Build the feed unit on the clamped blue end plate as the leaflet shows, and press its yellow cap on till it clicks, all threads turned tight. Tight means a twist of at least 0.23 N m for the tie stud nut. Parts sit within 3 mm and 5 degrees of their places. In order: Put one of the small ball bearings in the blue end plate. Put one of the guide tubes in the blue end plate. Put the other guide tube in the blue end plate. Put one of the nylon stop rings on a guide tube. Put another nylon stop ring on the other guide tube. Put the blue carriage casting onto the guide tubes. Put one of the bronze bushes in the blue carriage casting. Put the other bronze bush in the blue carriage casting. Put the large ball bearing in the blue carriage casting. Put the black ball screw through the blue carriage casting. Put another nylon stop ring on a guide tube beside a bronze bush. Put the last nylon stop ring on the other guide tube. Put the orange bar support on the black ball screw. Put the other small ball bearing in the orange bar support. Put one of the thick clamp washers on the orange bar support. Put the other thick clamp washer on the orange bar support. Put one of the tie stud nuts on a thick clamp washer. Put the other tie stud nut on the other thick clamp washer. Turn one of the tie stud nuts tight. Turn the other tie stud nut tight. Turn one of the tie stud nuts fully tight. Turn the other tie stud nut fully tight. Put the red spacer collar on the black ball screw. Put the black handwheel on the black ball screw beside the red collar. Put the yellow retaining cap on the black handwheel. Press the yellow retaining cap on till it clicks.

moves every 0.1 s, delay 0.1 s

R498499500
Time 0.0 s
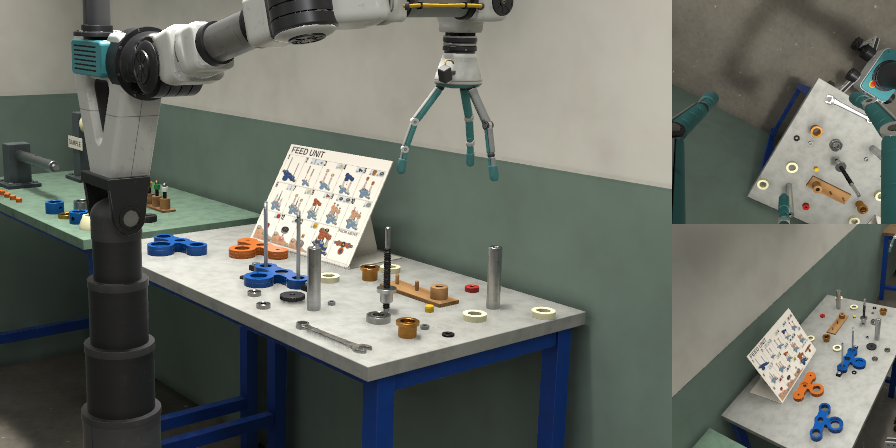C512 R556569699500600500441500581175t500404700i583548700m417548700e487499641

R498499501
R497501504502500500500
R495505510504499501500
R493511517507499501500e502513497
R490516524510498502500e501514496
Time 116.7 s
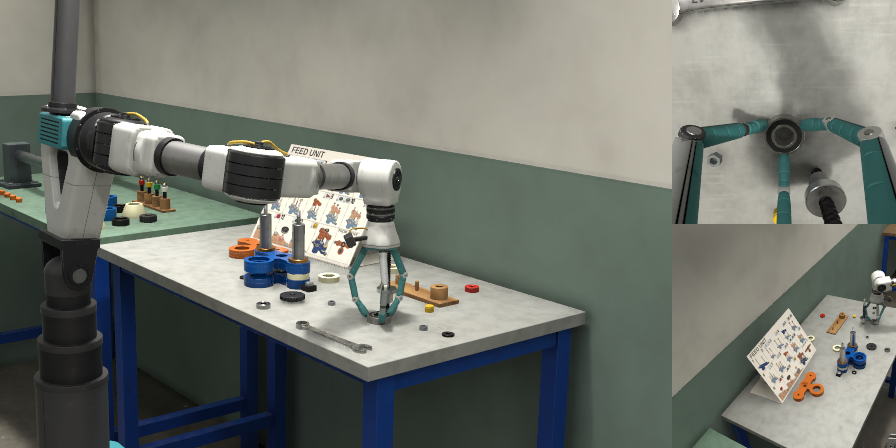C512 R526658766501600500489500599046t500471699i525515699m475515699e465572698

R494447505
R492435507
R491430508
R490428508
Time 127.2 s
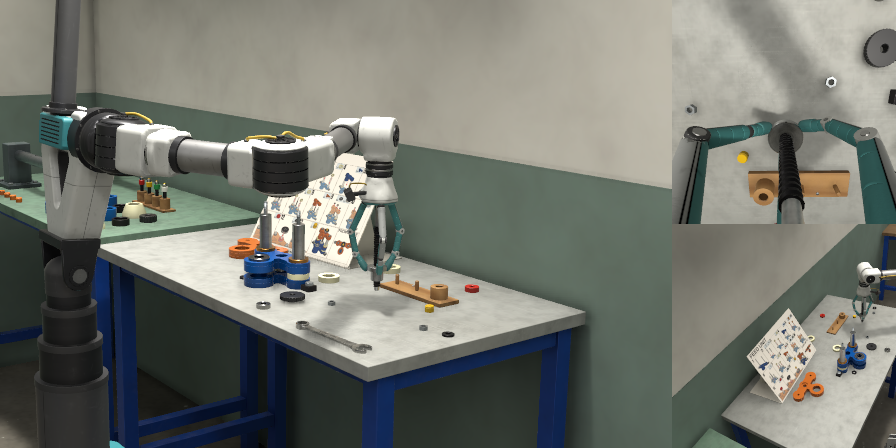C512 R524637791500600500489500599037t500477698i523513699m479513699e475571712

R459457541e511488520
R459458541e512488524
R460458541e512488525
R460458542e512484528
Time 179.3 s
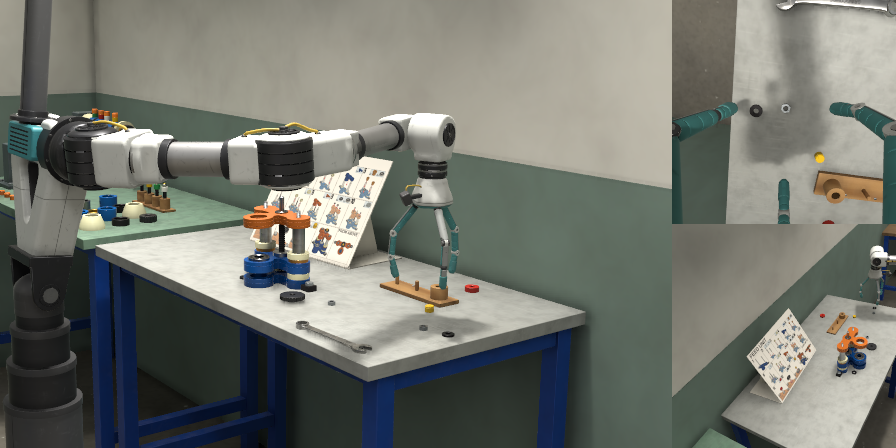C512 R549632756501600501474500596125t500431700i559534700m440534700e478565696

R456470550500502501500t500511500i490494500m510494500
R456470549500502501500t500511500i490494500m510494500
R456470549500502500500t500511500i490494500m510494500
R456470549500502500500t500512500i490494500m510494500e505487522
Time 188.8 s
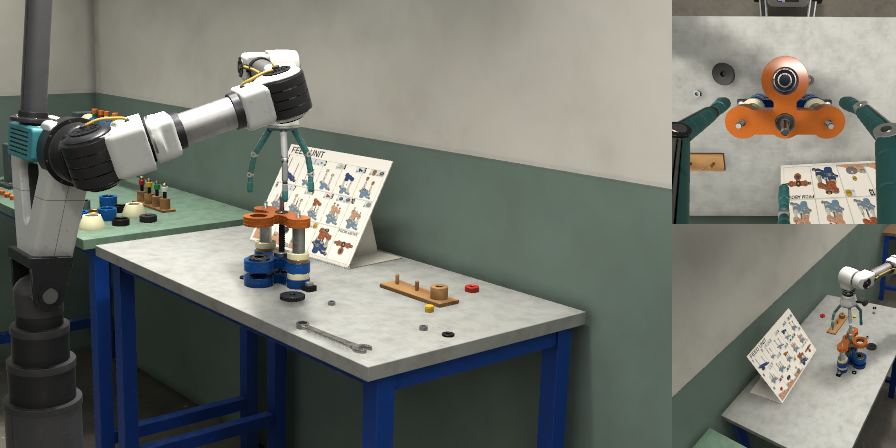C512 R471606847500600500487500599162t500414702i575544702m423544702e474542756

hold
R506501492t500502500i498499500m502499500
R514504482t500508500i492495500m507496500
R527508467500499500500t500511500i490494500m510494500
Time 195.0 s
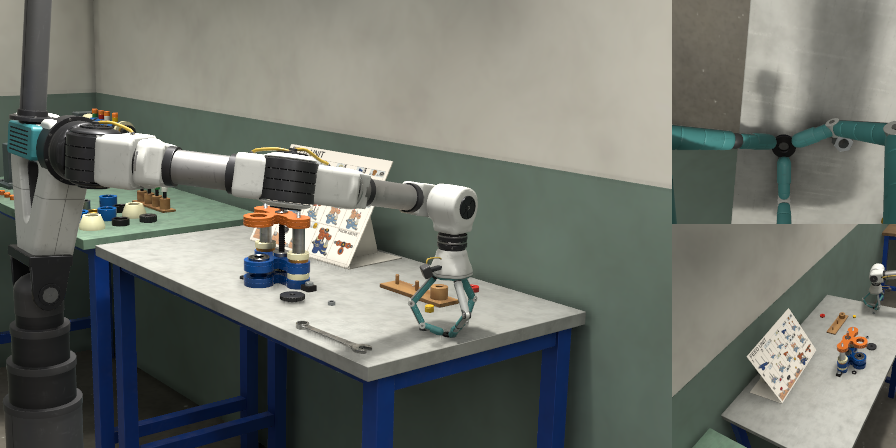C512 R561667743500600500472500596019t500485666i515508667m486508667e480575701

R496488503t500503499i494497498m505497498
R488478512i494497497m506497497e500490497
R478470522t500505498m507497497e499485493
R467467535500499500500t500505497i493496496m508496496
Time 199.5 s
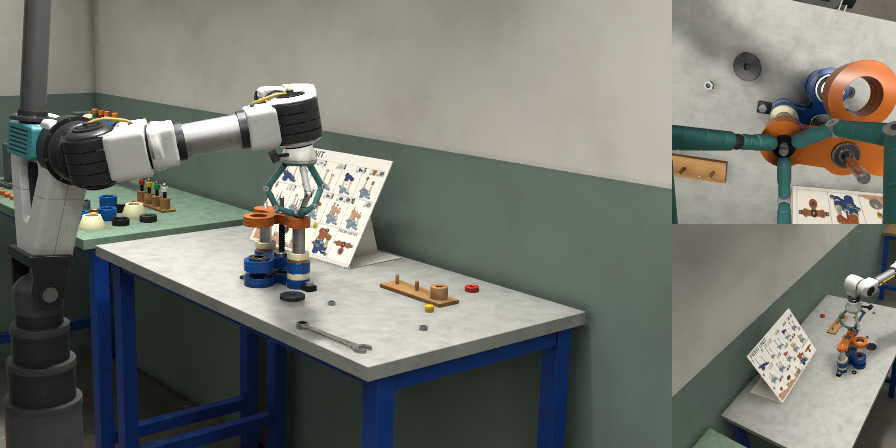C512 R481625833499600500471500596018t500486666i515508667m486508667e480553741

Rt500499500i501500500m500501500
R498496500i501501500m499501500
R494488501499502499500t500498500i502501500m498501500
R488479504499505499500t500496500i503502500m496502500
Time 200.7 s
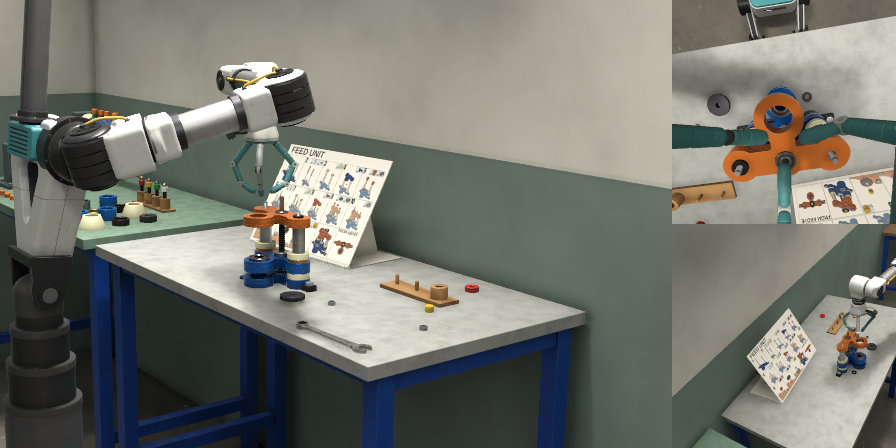C512 R457614842501600500506500600037t500475667i522512667m479513667e475542752

R450531516500521501500
R455531515500519501500
R465524512500515500500
R474517508500511500500
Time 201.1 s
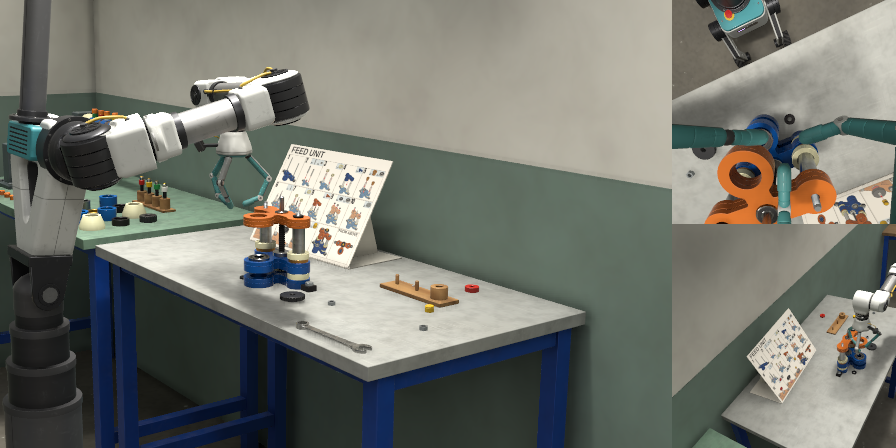C512 R440623847500600499531501595037t500475667i522512667m479513667e472544762

R485509504
hold
hold
hold
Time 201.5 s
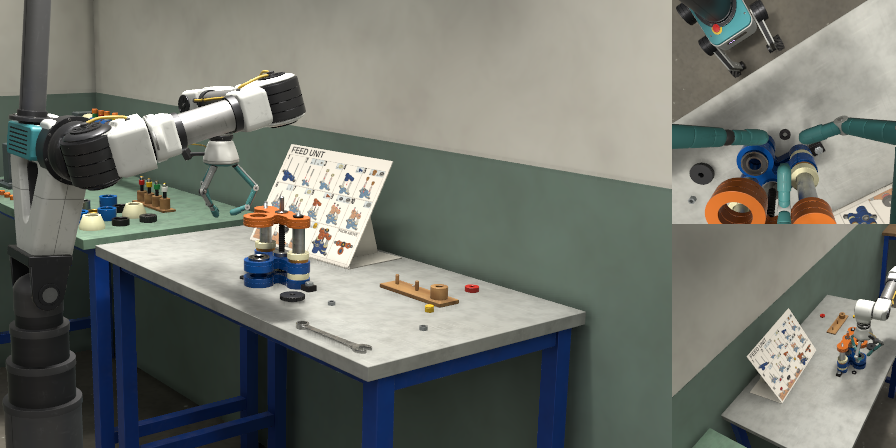C512 R434628849500600499540501592037t500475667i522512667m479513667e471545766

R499508500t500497500i503502500m497501500
R499517500t500492509i508505509m492504509
R499526500t500487523i512507524m488507524e502513503
R499530500t500489527i507504527m493504527e502513503
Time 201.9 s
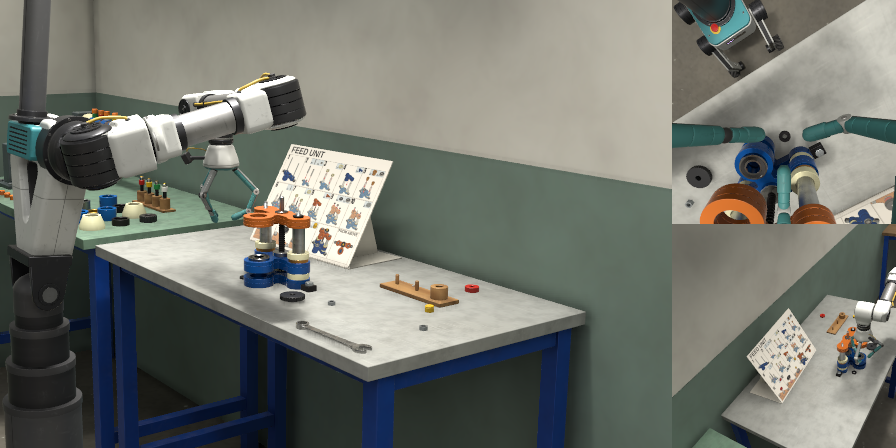C512 R434630849500600499540501592045t500471670i525514670m475514670e471547767

R499531500t500485520i512507520m487507520
R498531500t500483509i514508509m486508509
R499531500
R498531500m494504501
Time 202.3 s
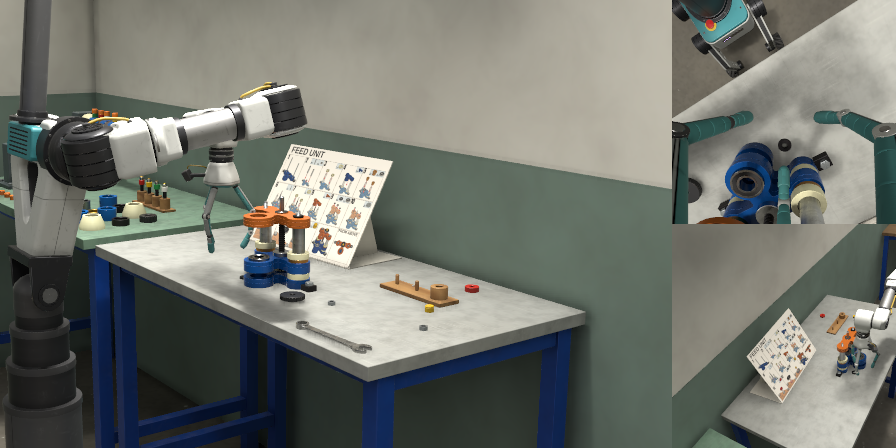C512 R434642849500600499540501592092t500447699i545526699m455526699e472551768

R499528500
R498523501i501501500
R499514500
hold
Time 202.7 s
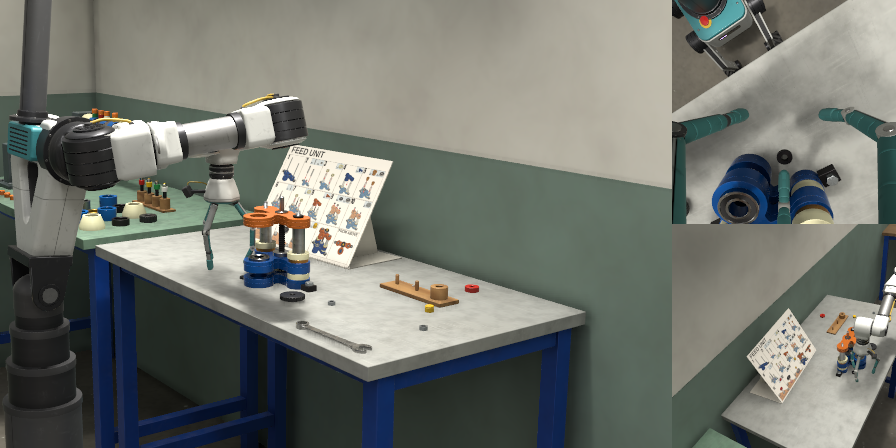C512 R434651849500600499540501592099t500444700i548528700m451528700e472557769

R499501500
hold
hold
R498506500
R499511500
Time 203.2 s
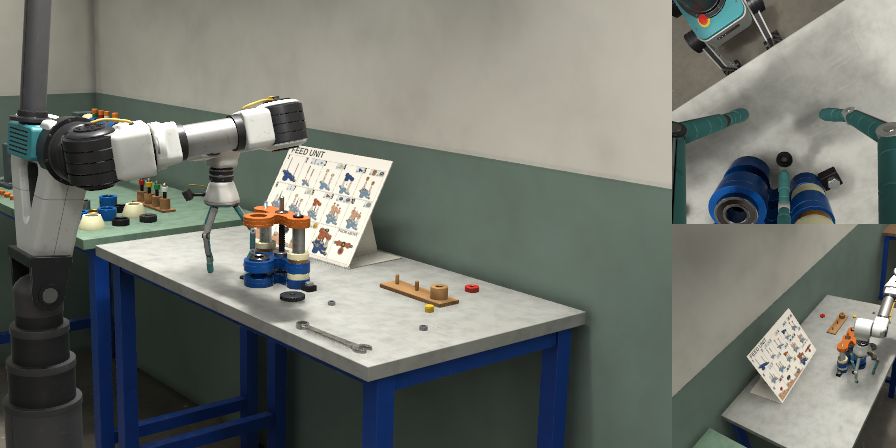C512 R434652849500600499540501592100t500444700i549528700m451528700e473558769

R499515500
R499513500
R498511500
R498507500
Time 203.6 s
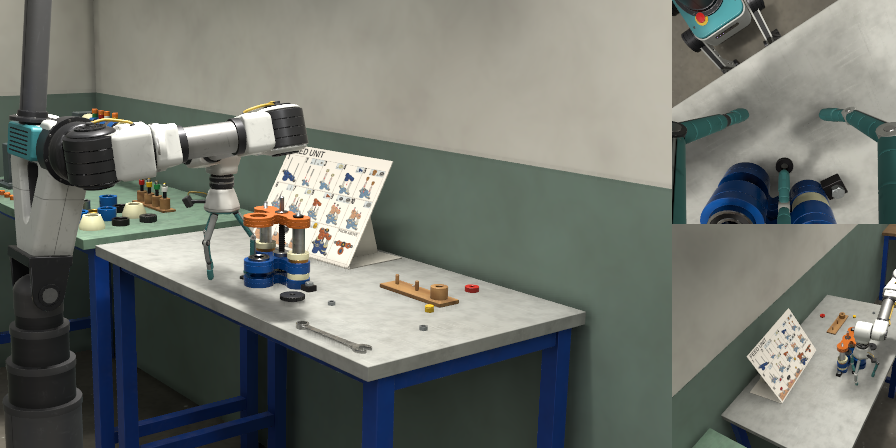C512 R434657849500600499540501592100t500444700i549528700m451528700e473561770

R499504500
hold
hold
hold
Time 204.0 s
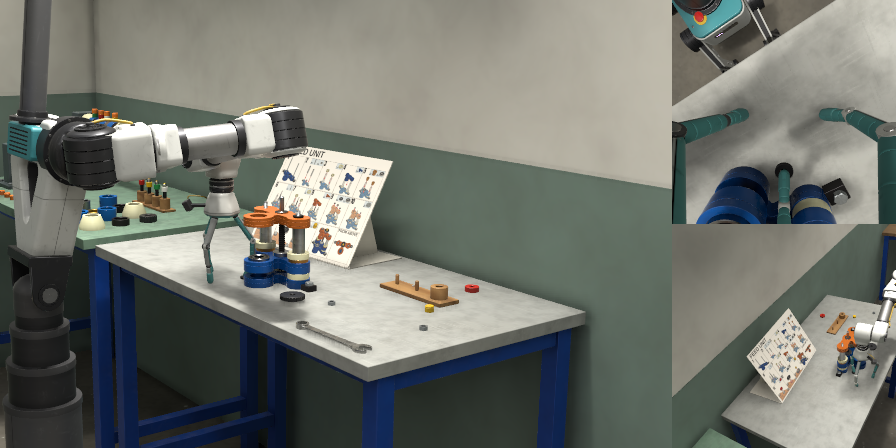C512 R434659849500600499540501592100t500444700i549528700m451528700e473562770

R493499499e499497501
R486499499
R481499498
R479499497
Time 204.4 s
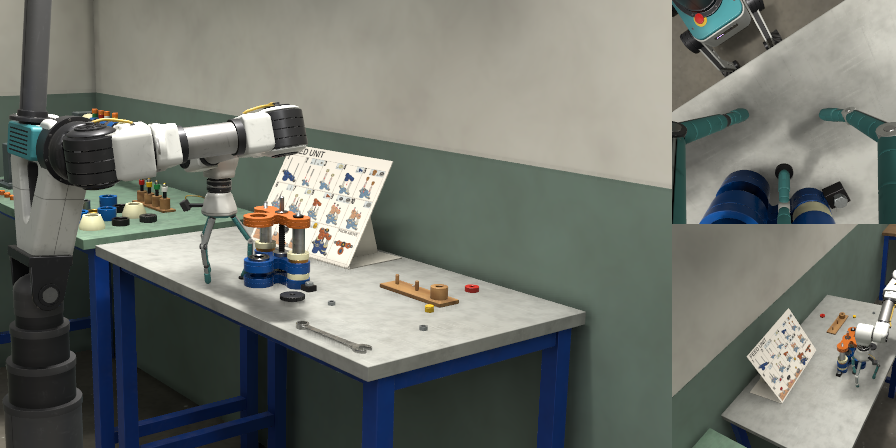C512 R432659849500600499540501592100t500444700i549528700m451528700e472561770

R479499497
R479499497
R478499497
R480498497
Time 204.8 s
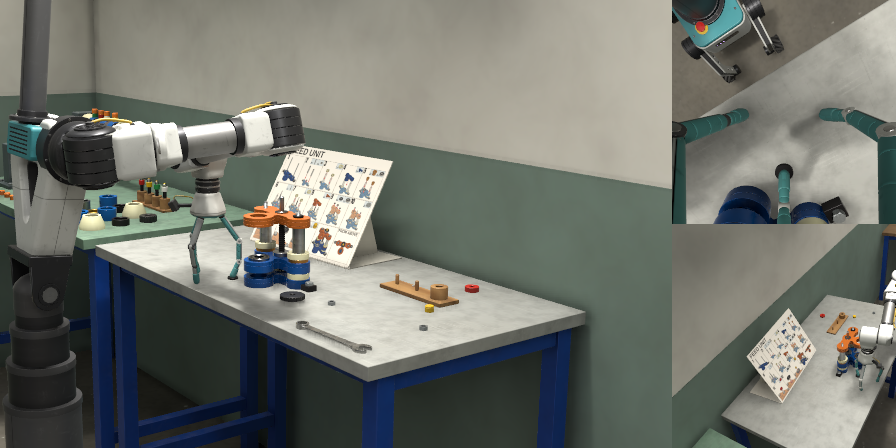C512 R426659848500600499540501592100t500444700i549528700m451528700e471561772

R485493498
R491487499
R496483500
R498483500
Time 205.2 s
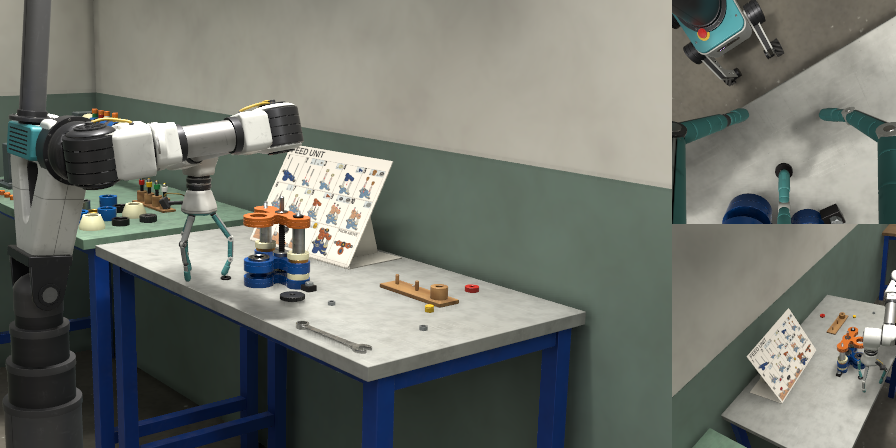C512 R421656847500600499540501592100t500444700i549528700m451528700e470561774

R499488500
R499493500
hold
hold
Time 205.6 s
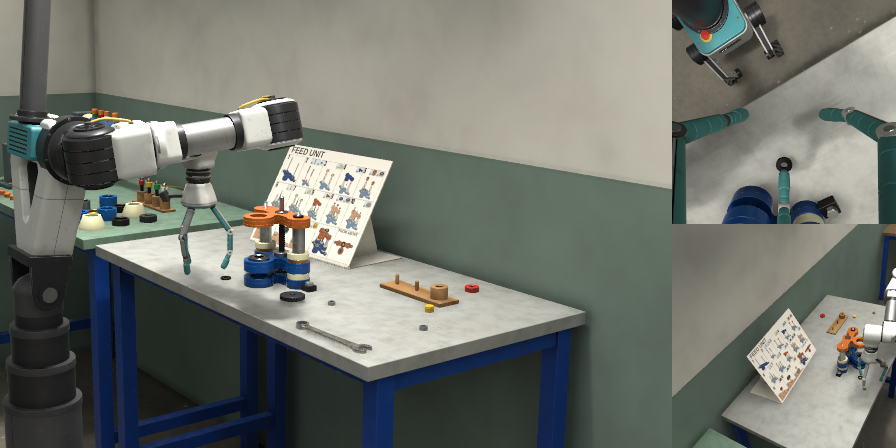C512 R421653847500600499540501592100t500444700i549528700m451528700e470558773

hold
R503500500500494500500t500506500i495497500m504497500
R508501501500486500500t500511500i490494500m509494500e502500496
R515504502500475500500t500512500i490494500m510494500e504502493
R521505503500466500500t500512488i490494490m510494492e505503491
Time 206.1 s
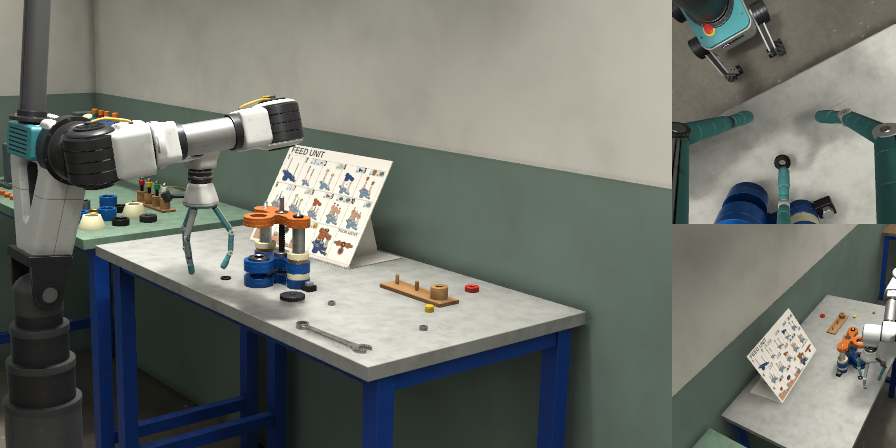C512 R423653847500600499531501595084t500452700i542524700m457524700e471559773

R525506503501460500500t500512477i490494478m511494480e506506490
R526507503501458500500t500512471i490494471m511494471
R524507502501460500500t500511481i491495479m509495477
R521508502500465500500t500501500i499499500m501500500
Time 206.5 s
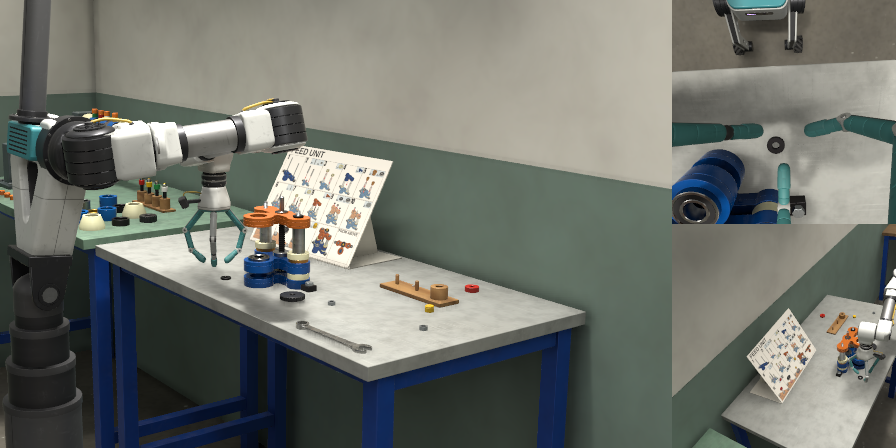C512 R431655848500600500487500599048t500470672i526515673m474515674e472560770

R515507501500473500500t500506496i492496497m507496498
R510506501500481499500t500501497i499499497m502499496
R505503501i500500495m500500493
Rt500499500i502501499m499501498
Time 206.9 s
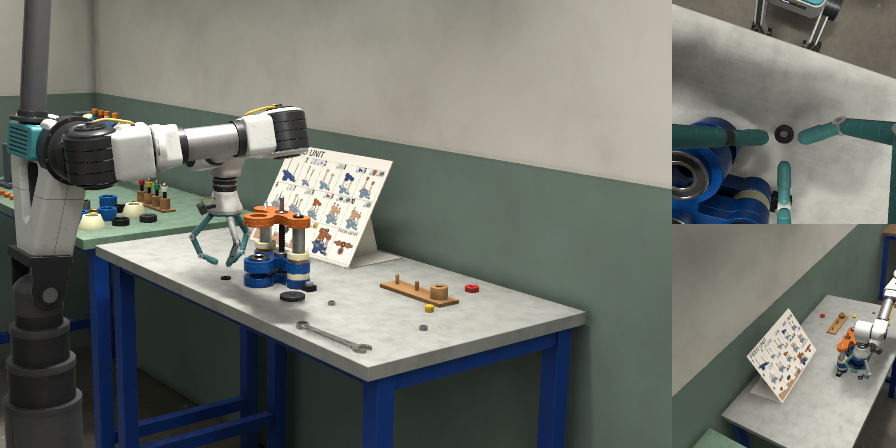C512 R436658848500600500458500591037t500474667i521512668m479512668e474562768

R499500500500499500500
Rm501499500
hold
hold
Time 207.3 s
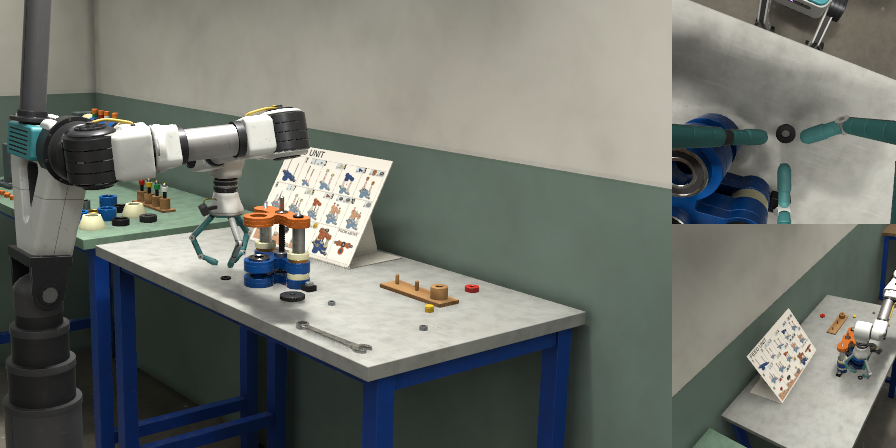C512 R437658848500600500456500590039t500474667i523513668m478513668e474563767

R499507501
R498515502
R498521501e499511504
R499521501
R499516500
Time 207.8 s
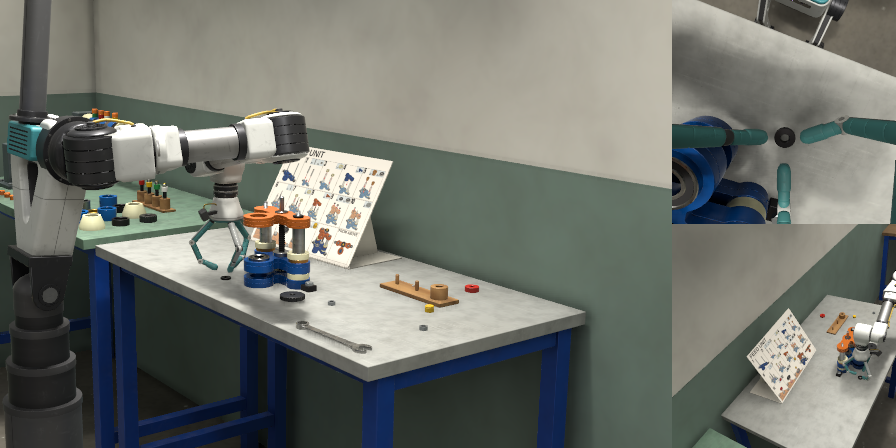C512 R436663849500600500456500590039t500474667i523513668m478513668e474565768

R499511500
R499506500
hold
hold
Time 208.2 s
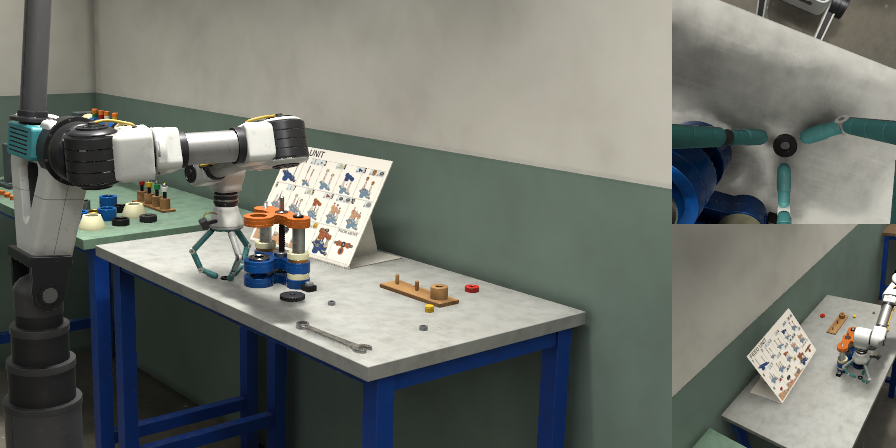C512 R437667849500600500456500590039t500474667i523513668m478513668e473567769

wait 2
Rt500502501i497499500m503499500
Rt500504501i495497500m505497500
Rt500504501
Rt500505500i496497500m504497500
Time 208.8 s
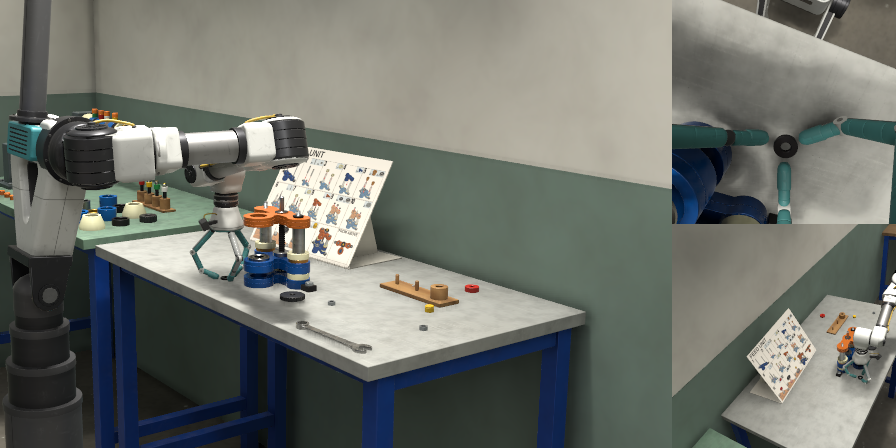C512 R437667849500600500456500590033t500476667i520512668m480512668e473567769

Rt500505500i495497500m504497500
Rt500505500m505498500
Rt500505501i495498500m505498500
Rt500502499i496498498m504498498
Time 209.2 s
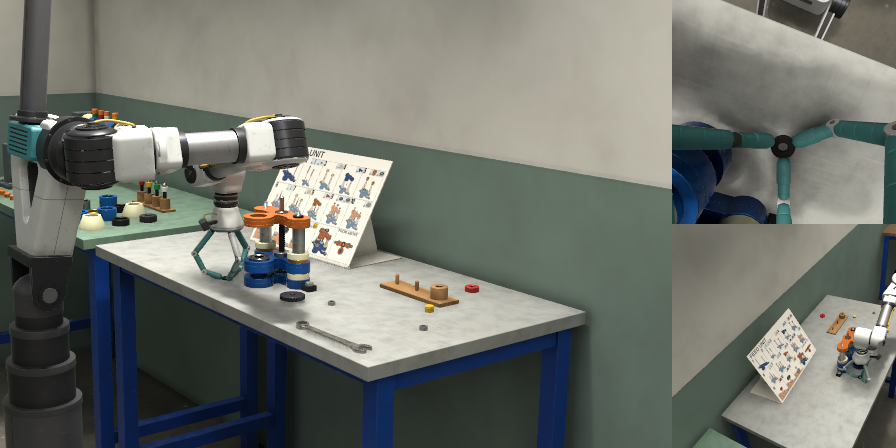C512 R437667849500600500456500590021t500482667i515508668m485508668e473567769

R498499501t500503498i495497497m505497497
R499495500i495497496m505497496
R499488500
R499473500
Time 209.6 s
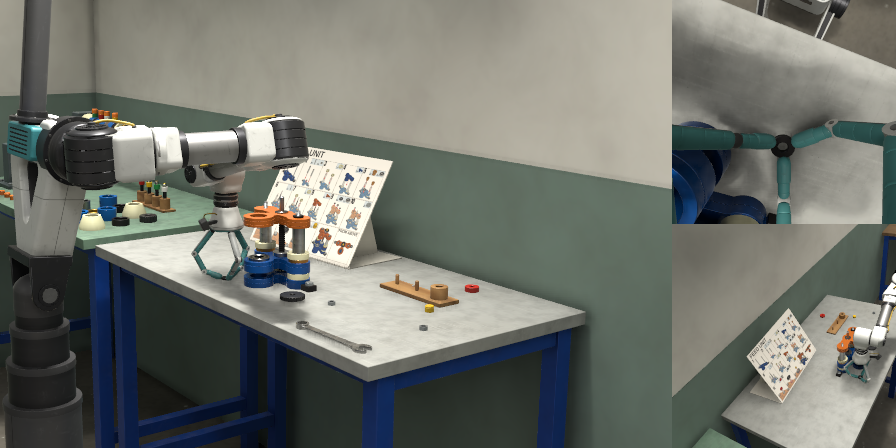C512 R437667849500600500456500590019t500484666i514508667m486508667e473567769

R499459500t500504498i495497498m504497498
R499444501t500505497i494497497m505496497e500468493
R499436500e499464492
R499432501t500506496i493496496m506495496e497462493
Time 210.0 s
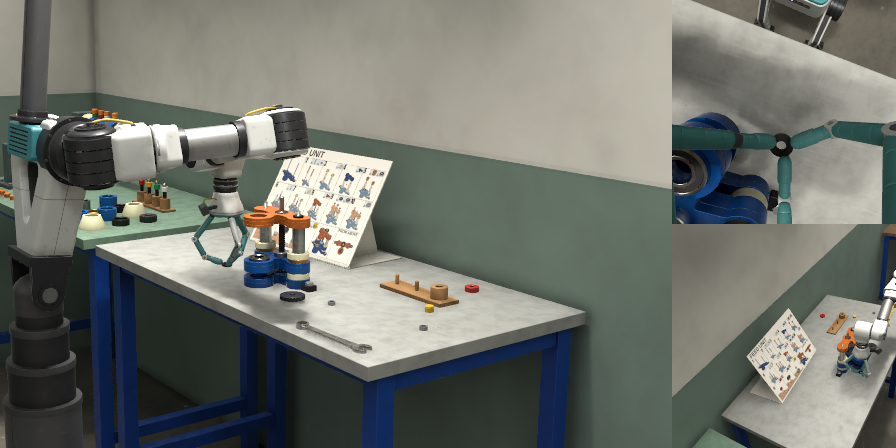C512 R437656849500600500456500590018t500484667i513507667m487508667e474561767

R499431501e496464493
R500431501t500507496i491495495m508494496e495465493
R501431501
R502431502t500509495i490494494m509493495
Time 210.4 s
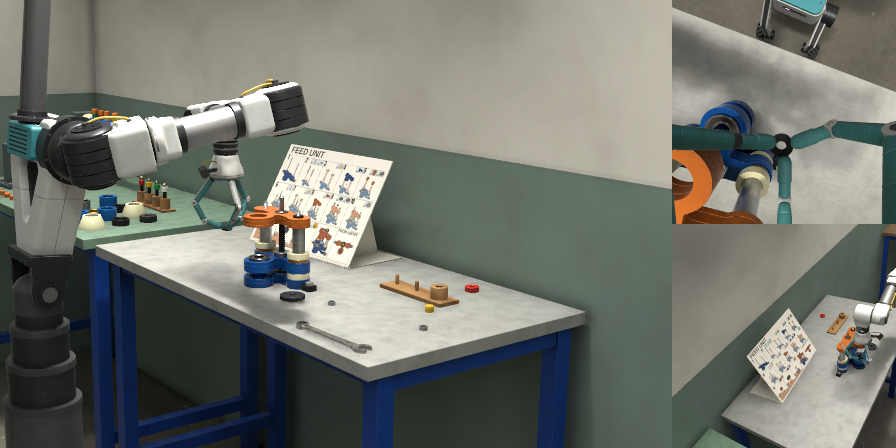C512 R437633849500600501456499590018t500484666i513507667m487508666e473548765

R503431502499501500500
R504432503t500510494i488494493m510492494e490469496
R508433505499502500500
R518440511500504499500t500511494i487493493m512491493
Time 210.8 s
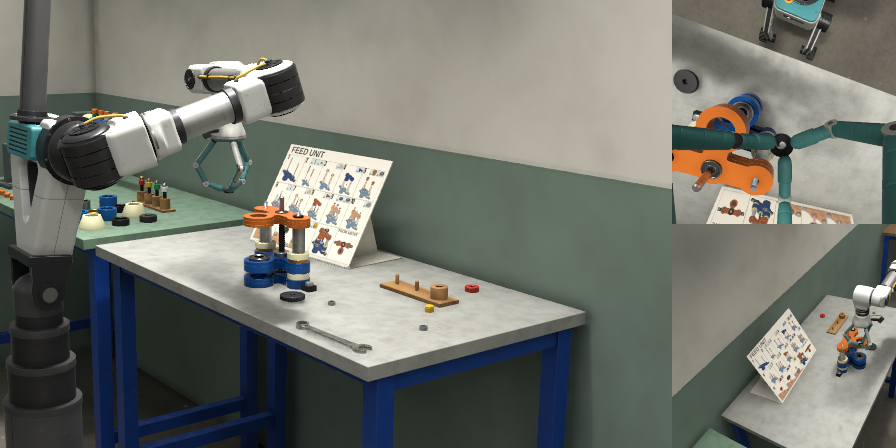C512 R438610850500600500456500590018t500484666i513507667m487508667e470538763

R530450517500507499500t500512493i486492492m512490492
R541463524500509500500
R547476526500510500500t500513492i485491490m514489491e490497518
R542496523500508500500
